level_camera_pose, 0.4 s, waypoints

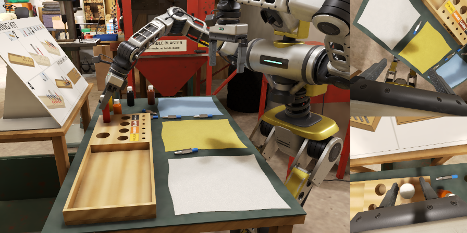R -268 338 975, -49 86 -12, -24 0 97, 56. L 151 178 852, 0 100 0, -55 0 83, 110. Base. Camera 453, 0 37 93, 100 1 0
R433585494451586488476500597056 L538544463500600500445500583110 B500500500

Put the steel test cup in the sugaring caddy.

R437576495451586488476500597060
